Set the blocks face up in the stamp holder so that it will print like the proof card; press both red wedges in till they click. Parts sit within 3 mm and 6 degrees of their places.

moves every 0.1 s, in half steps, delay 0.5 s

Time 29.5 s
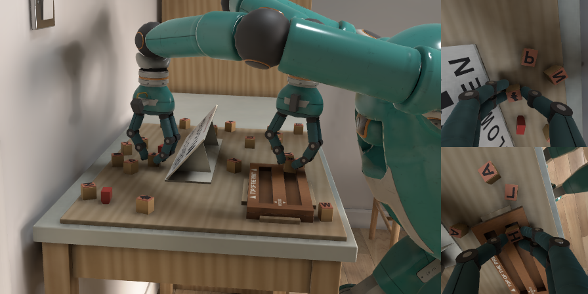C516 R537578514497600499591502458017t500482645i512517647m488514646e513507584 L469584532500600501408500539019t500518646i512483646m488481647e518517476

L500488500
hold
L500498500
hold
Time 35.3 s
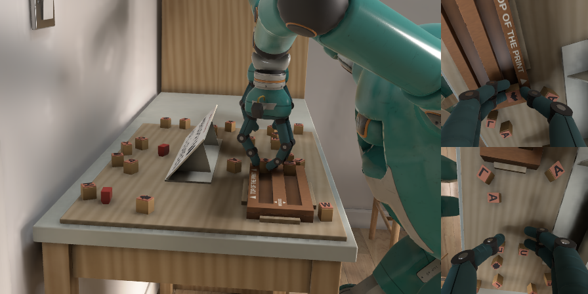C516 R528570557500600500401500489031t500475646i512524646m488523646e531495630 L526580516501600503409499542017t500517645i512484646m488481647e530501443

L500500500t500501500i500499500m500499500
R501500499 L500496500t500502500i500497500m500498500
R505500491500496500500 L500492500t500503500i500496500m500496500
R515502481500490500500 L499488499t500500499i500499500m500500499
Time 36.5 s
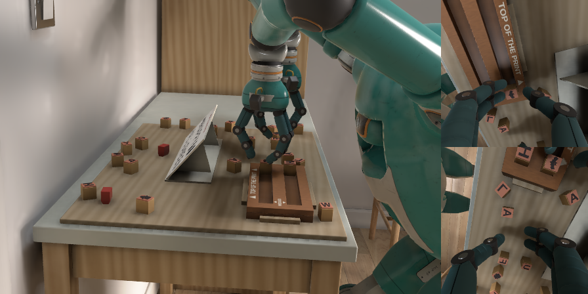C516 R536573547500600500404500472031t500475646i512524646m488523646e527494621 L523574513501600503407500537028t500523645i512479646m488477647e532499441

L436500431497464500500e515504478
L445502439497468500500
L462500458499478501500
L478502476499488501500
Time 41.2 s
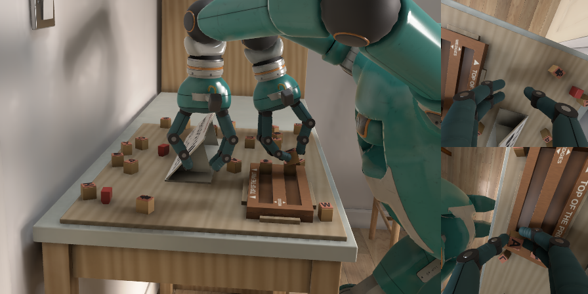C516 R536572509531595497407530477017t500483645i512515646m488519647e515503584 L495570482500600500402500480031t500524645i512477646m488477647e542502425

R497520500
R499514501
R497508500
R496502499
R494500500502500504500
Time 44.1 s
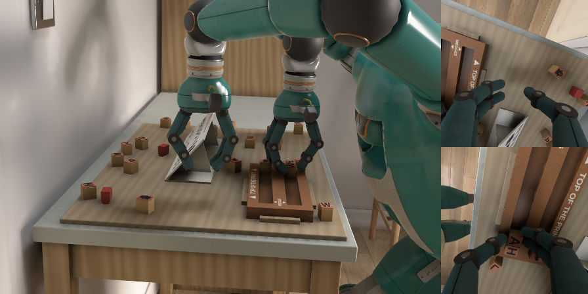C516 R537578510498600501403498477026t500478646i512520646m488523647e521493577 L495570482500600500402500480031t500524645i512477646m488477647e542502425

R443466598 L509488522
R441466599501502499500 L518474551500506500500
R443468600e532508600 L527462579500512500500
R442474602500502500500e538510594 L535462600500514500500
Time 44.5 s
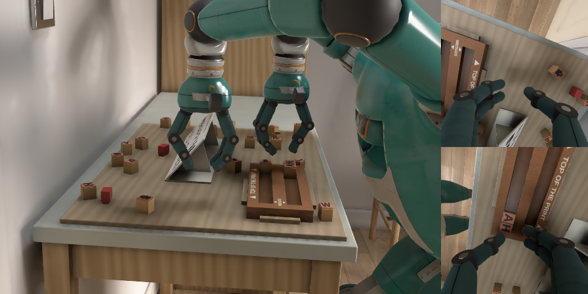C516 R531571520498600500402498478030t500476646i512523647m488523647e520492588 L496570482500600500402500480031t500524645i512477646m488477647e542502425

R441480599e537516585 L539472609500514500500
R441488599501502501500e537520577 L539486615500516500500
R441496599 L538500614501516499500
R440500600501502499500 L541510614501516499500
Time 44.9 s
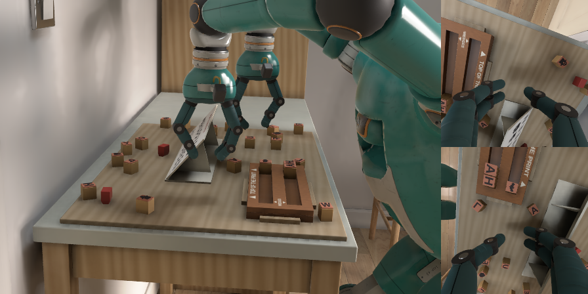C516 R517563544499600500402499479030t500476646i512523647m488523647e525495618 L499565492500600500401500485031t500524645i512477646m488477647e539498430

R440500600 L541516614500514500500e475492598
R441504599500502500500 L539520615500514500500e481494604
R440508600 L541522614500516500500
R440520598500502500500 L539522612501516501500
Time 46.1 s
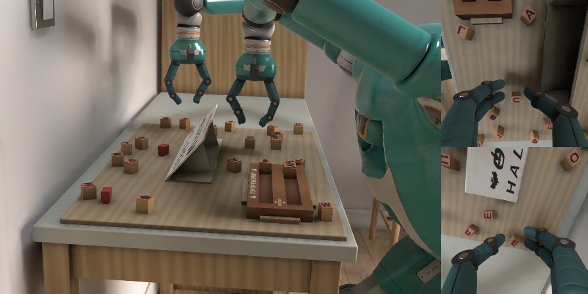C516 R481567606500600500402500483030t500476646i512523647m488523647e542508649 L524569563500600499402501518031t500524645i512477646m488477647e527496487

L533520590500512500500
L521514562501508501500
L514510535503506500500
L503504514
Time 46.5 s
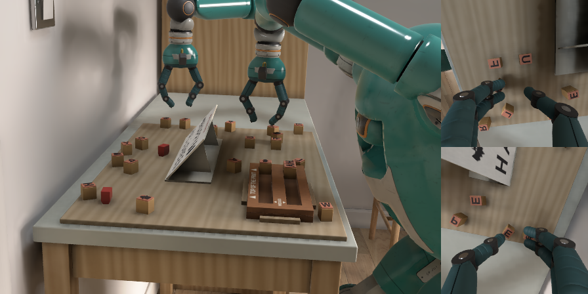C516 R478570612500600500401500483030t500476646i512523647m488523647e542510650 L533574590500600500405500531031t500524645i512477646m488477647e536505517

hold
hold
hold
hold
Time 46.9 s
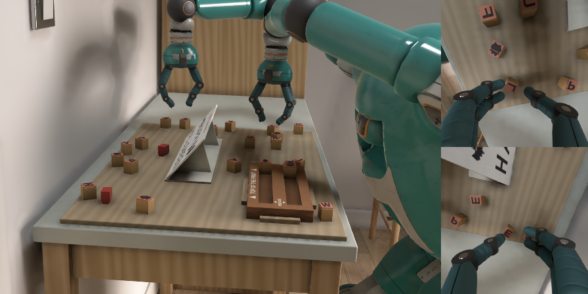C516 R478570612500600500401500483030t500476646i512523647m488523647e542510650 L538578604500600500407500537031t500524645i512477646m488477647e544512531

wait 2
L507500496499508501500
L513500493499514501500
L510504496500510500500
L503512497
L499518499
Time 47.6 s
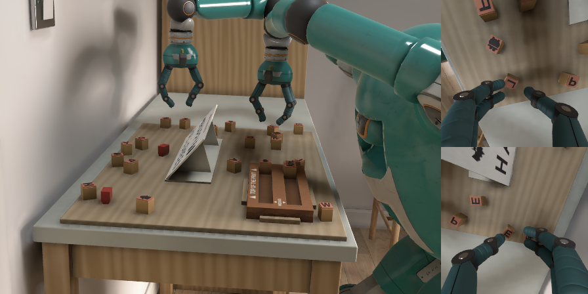C516 R478570612500600500401500483030t500476646i512523647m488523647e542510650 L538578605500600500407500537031t500524645i512477646m488477647e545512531

L499518501
L501516501
L500514500t500496500i500504500m500505500
L500508500
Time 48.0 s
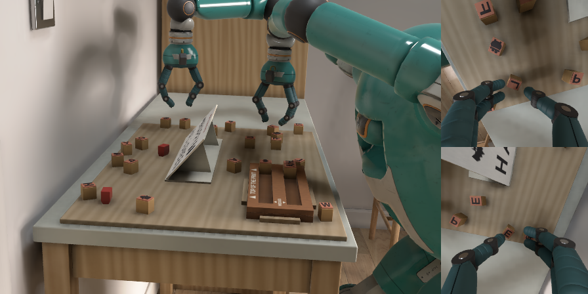C516 R478570612500600500401500483030t500476646i512523647m488523647e542510650 L540579604500600500410500543031t500524645i512477646m488477647e544512530

L500504500t500496500i500504500m500506500
Lt500496500i500504500m500505499
Lt500496500i500504500
Lt500498499i500502499
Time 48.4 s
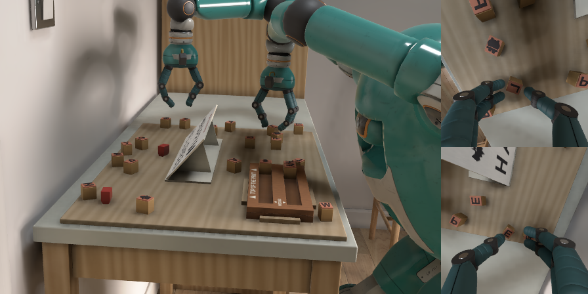C516 R478570612500600500401500483030t500476646i512523647m488523647e542510650 L540582604500600500410500543030t500524645i512477646m488477647e543513530

Lt500498499
Lt500497499i500503499m500502500
hold
L500494500
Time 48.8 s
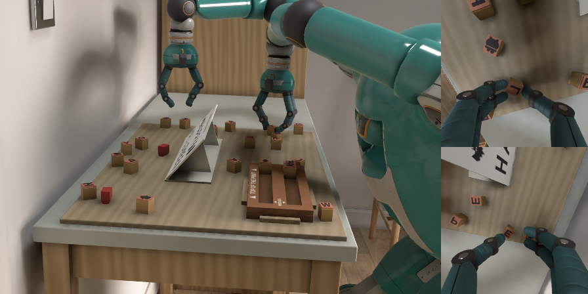C516 R478570612500600500401500483030t500476646i512523647m488523647e542510650 L540583604500600500410500543020t500519645i512481646m488483646e543514530

L501486499
L501472493500506500500
L500460483500514497500
L498460456500532494500
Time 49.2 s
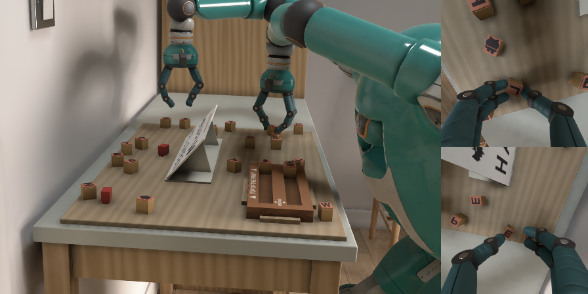C516 R478570612500600500401500483030t500476646i512523647m488523647e542510650 L540583604500600500410500543018t500518645i512481646m488485646e543514530

L495468427498550493500
L495476401500568492500e441472405
L496482388503578489500
L497486384504582487500
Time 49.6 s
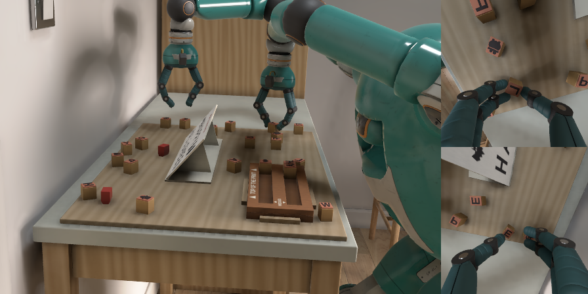C516 R478570612500600500401500483030t500476646i512523647m488523647e542510650 L540579603500600500411500546017t500518645i512481646m488486646e542510528

L494488381504584487500
L494490381504584487500
L494494381507586487500
L496496383510584487500
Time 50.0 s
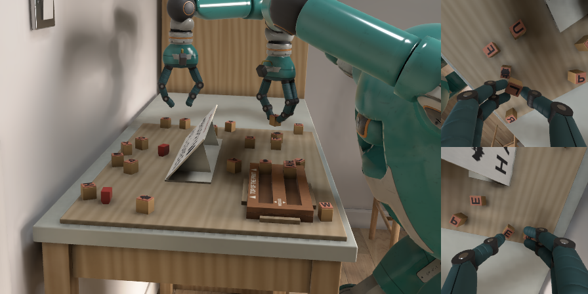C516 R478570612500600500401500483030t500476646i512523647m488523647e542510650 L539572586505600500437503578017t500518645i512481646m488486646e531505509

L496498383511582486500
L496502383511584486500e493538388
L494504381514584486500
L496504383515582487500
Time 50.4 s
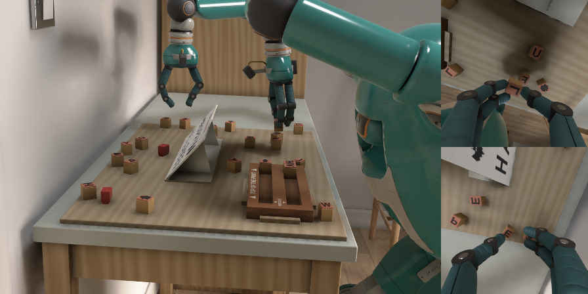C516 R478570612500600500401500483030t500476646i512523647m488523647e542510650 L539570560513599499494501600017t500518645i512481646m488486646e521509484

L496508386518580487500
L496510394518576487500
L495512407517566488500e532534414
L497510436511546494500e526516444
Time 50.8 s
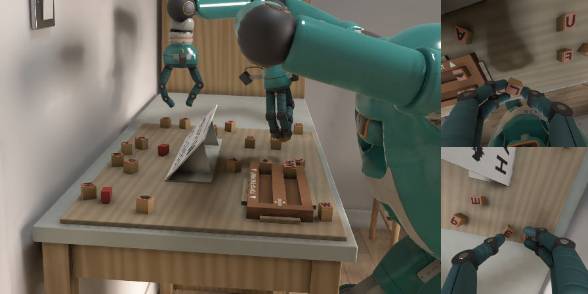C516 R478570612500600500401500483030t500476646i512523647m488523647e542510650 L538570538520598499546492588017t500518645i512481646m488486646e519516465

L498506465507526496500
L500502486503512497500
hold
hold
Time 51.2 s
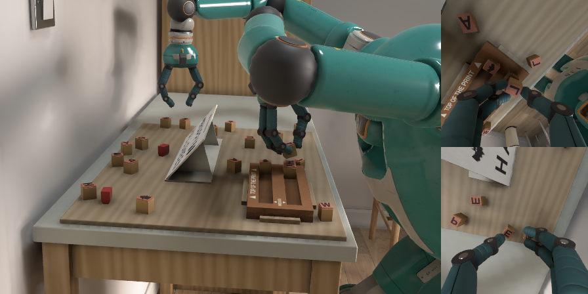C516 R478570612500600500401500483030t500476646i512523647m488523647e542510650 L538572511529596498588475540017t500518645i512481646m488486646e525527437

hold
hold
hold
hold
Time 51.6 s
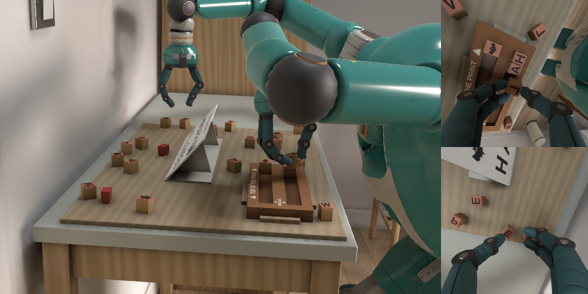C516 R478570612500600500401500483030t500476646i512523647m488523647e542510650 L537573504531595497593471523017t500518645i512481646m488486646e527529432

L499512501499496501500
L499522501499492501500
L499524501
L497520500
L497514500
L497508500
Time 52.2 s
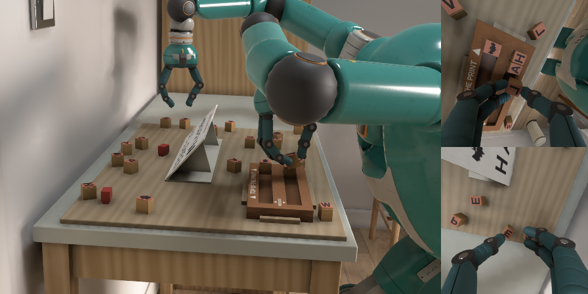C516 R478570612500600500401500483030t500476646i512523647m488523647e542510650 L537573504530595497593471524017t500518645i512481646m488486646e527529433

L497502500
L496500502500500503500
L499500501502500513500
L503502500502500524500
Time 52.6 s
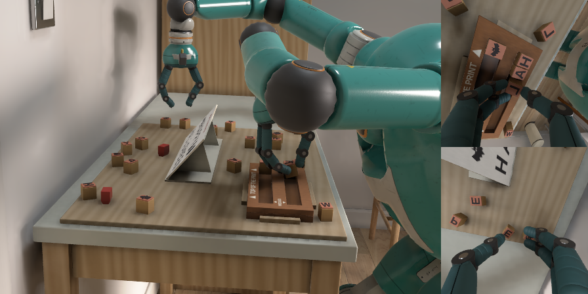C516 R478570612500600500401500483030t500476646i512523647m488523647e542510650 L537578504530595498592471527017t500518645i512481646m488486646e527531432

L507504498504500531500
L508504500504500534500t500498500
L509506503503500528500
L509508505502500521500
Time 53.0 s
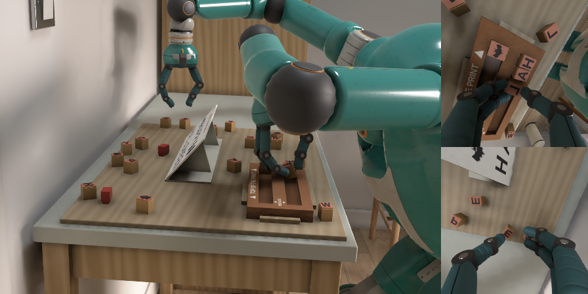C516 R478570612500600500401500483030t500476646i512523647m488523647e542510650 L536578504527596498593475526017t500518645i512481646m488486646e527531432

L506508506500500511500
L503504506t500497499i500503499m500501500
hold
L501502501i500504499
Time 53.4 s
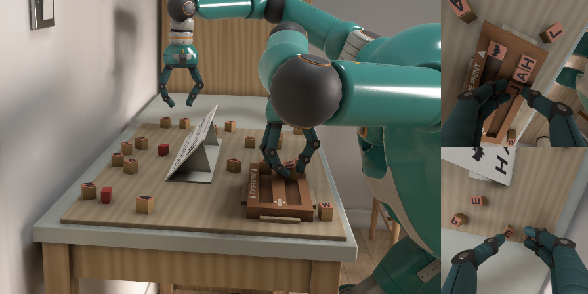C516 R478570612500600500401500483030t500476646i512523647m488523647e542510650 L537579504506600500596494526017t500518645i512482646m488486646e528529431

hold
hold
R494502503500502500500 Lt500499500i500502500
R486504503500506500500 L500504500t500501500i500501500
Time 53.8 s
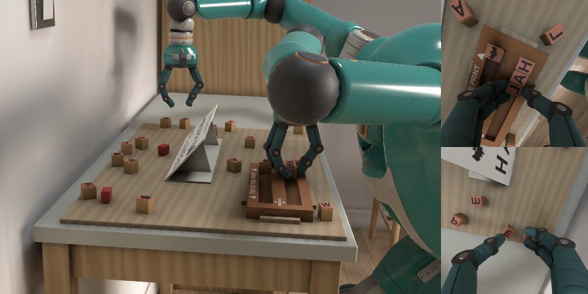C516 R478570612500600500401500483030t500476646i512523647m488523647e542510650 L538580505499600500597501526017t500518645i512482646m488486646e528529432

R470512508500510500500 L500502500t500502500i500499500m500498500
R459520511500514500500 L500500500t500504500i500497500m500497500
R461526512500514500500 L500496500t500505500i500496500m500495500
R470526508500510500500 L501488501t500501500i500499500m500499500
R485520505 L502478510500496500500t500503500i500497500m500493500e497476509
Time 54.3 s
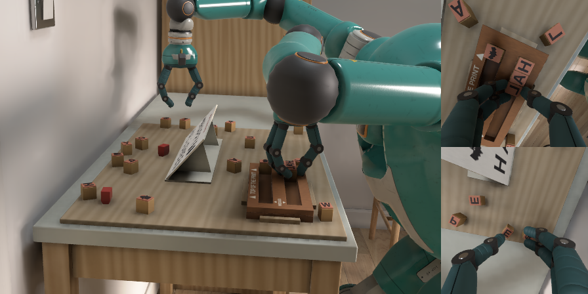C516 R477571612500600500401500485030t500476646i512523647m488523647e541510650 L538580505499600500597501526016t500517645i512481647m488487646e527529432

R494512503 L505472521500492500500t500503500i500499500e491472524
L510476545500482500500i500499500
L513484568500470500500m500497501
L515494586500464500500
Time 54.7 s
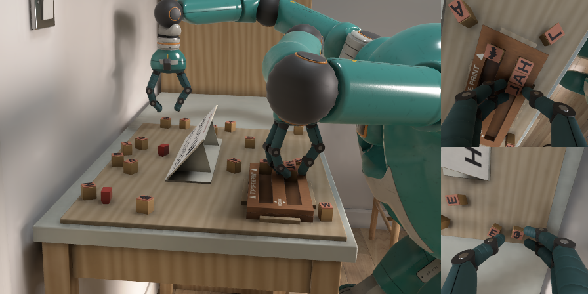C516 R469576615501600500400501494030t500476646i512523647m488523647e536512646 L538579506499600500597500526024t500522645i512478647m488483646e527528432

L518504589500464500500
L514514572500470500500
L510518551500478500500e489498555
L505516527500488500500e495498528
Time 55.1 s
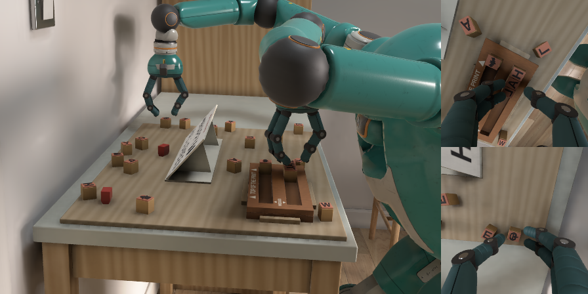C516 R468577615500600500400500494030t500476646i512523647m488523647e535513646 L540575512499600500594500535030t500524645i512477647m488478646e525524438

L502510510
hold
hold
hold
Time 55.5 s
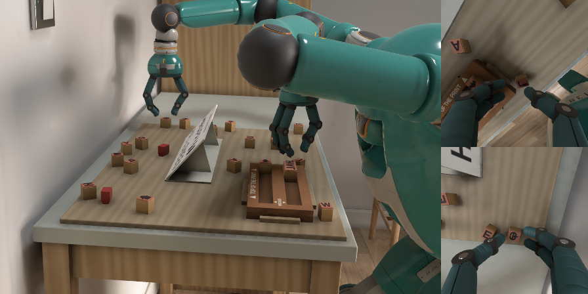C516 R468577615500600500400500494030t500476646i512523647m488523647e536513646 L543576530500600499581501558031t500525645i512477647m488477647e518522461

L500500500
hold
hold
hold
L507508504500498500500
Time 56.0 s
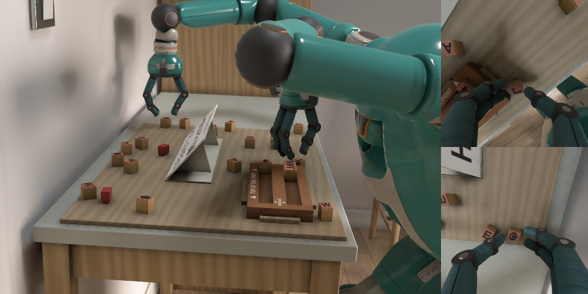C516 R468577615500600500400500494030t500476646i512523647m488523647e536513646 L543578531500600499581500559031t500525645i512477647m488477647e518522462

L512516508500496500500
L507520507
L501520501
L500518500
L500512500t500497500i500504500m500505500
L500508500t500496500i500505500m500506500
Lt500496501i500505500m500506500
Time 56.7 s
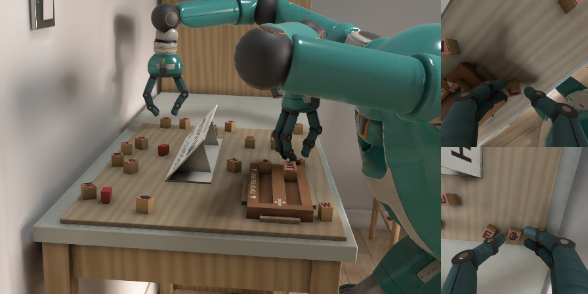C516 R468577615500600500400500494030t500476646i512523647m488523647e536513646 L544580532500600499580501561031t500525645i512477647m488477647e518523463

L499502499t500496501i500505500m500505500
Lt500498500i500501500m500501500
L499500499t500497498i500503499m500504498
L499500499i500502499
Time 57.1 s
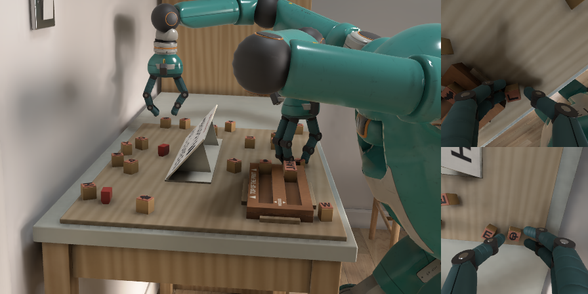C516 R468577615500600500400500494030t500476646i512523647m488523647e536513646 L545583533500600499580500561025t500522645i512480647m488480647e517525464

Lt500496499i500503499m500505499
L499498499
L500494500
L501486499
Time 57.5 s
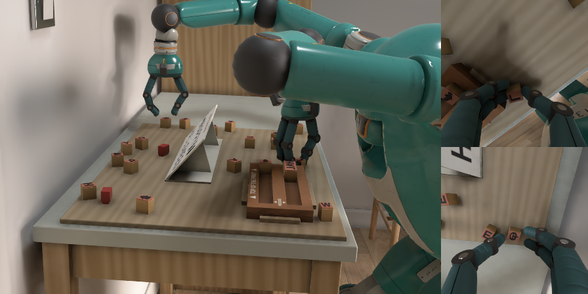C516 R468577615500600500400500494030t500476646i512523647m488523647e536513646 L544584532500600499580500561020t500520646i512483647m488483647e517525464

L500470497501496499500
L498458493501486499500
L495456482500466494500
L491462469497444492500
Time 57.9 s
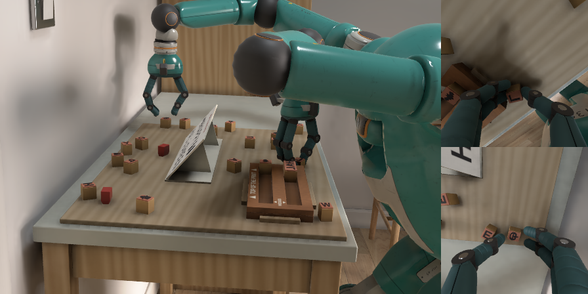C516 R468577615500600500400500494030t500476646i512523647m488523647e536513646 L544583532500600499579500561017t500519645i512486646m488483647e517525463

L485474458494424489500e516476446
L483484451493410487500e520480436
L483492448490404488500e521488434
L485498447487404488500e524488440
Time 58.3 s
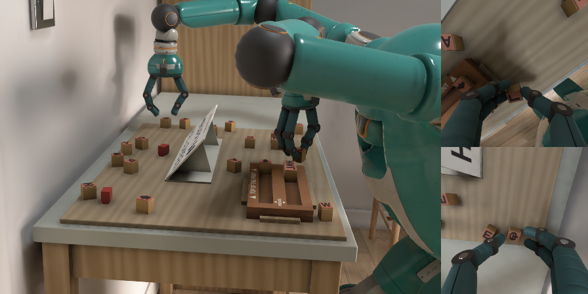C516 R468577615500600500400500494030t500476646i512523647m488523647e536513646 L544575530502600500571499570017t500519645i512486646m488483647e518521460

L483500448484406488500e524490446
L483500448481404488500e527486446
L485502447480406489500
L485504447477408489500
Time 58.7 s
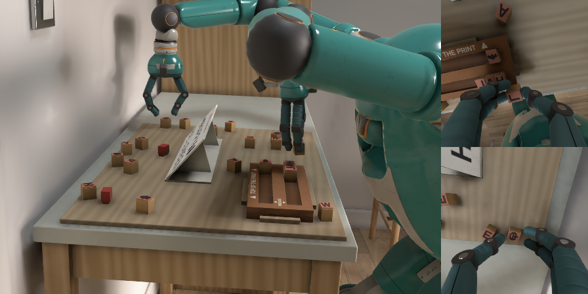C516 R468577615500600500400500494030t500476646i512523647m488523647e536513646 L541571520511599499516499599017t500519645i512486646m488483647e522517447

L485506452477414489500
L486508459479426491500
L492506470483448495500
L495504485490472496500
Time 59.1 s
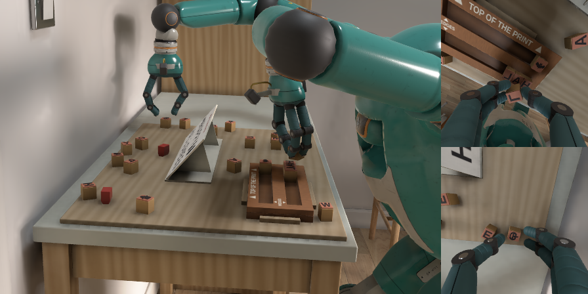C516 R468577615500600500400500494030t500476646i512523647m488523647e536513646 L538571510521598498457511589017t500519645i512486646m488483647e527515439

L497502494496488499500
hold
hold
hold
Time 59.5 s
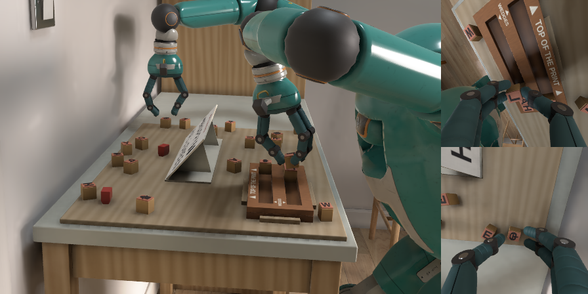C516 R468577615500600500400500494030t500476646i512523647m488523647e536513646 L536573500530595497416527547017t500519645i512486646m488483647e532514430

hold
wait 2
R500508500 L503512500500500497500
R500518500499498501500 L504524501e496506504
R500522500 L504526501500502497500
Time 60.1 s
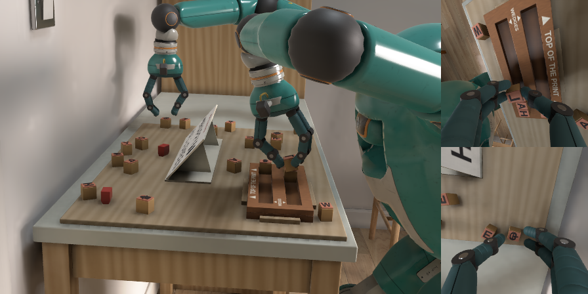C516 R468577615500600500400500494030t500476646i512523647m488523647e536513646 L535573499531595497413529539017t500519645i512486646m488483647e533514428

R500520500500498500500 L501518501
R501516501 L497512500500500500500
R500514500t500505500i500496500m500495500 L496508499
R500508500i500495500 L496504502
Rt500505500i500495500m500494500 L496502502500500503500
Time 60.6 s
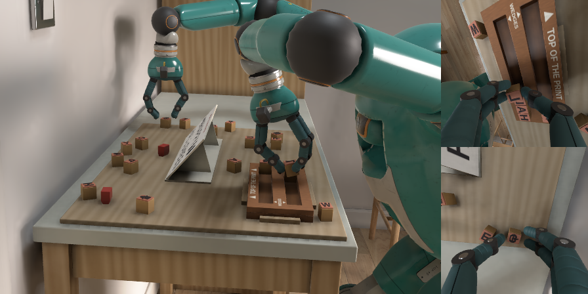C516 R468580615500600500400500493030t500476646i512523647m488523647e536514646 L536577499532595497414531540017t500519645i512486646m488483647e532515429

R501500499t500504500i500495500m500495500 L500500500500500514500t500499500m500506498
Rt500504499i500498499m500497499 L503500500502500524500
L506502500504500531500
Rt500504499i500498500m500496499 L508504500505500532500
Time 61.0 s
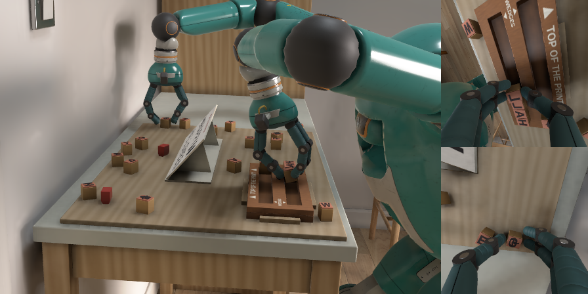C516 R468583615500600500400500493024t500479646i512520647m488520647e535515646 L535579499532595497414531540017t500518645i512486646m488483647e532516429

R500498500m500495499 L509504503503500528500
R500494500 L507506504502500521500
R500486500 L506506506500500511500
R500482500 L504502507
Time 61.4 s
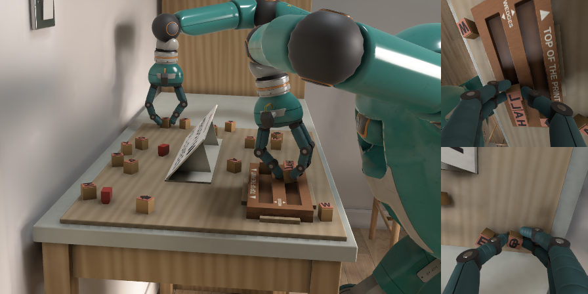C516 R469583615500600500400500493019t500482646i512517646m488518647e535515647 L535579499521598497410520540017t500519646i512486646m488483647e533515428

R500486500
hold
hold
hold
